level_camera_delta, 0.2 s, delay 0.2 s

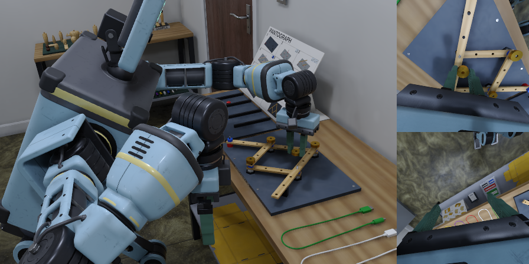R -21 513 612, 0 100 -1, 3 1 100, 110. L 237 656 1051, 0 100 0, -82 0 57, 26. Base. Camera 744, -4 48 88, 100 8 0

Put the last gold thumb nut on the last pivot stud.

R500500500 L505507485500495500474 B500500500
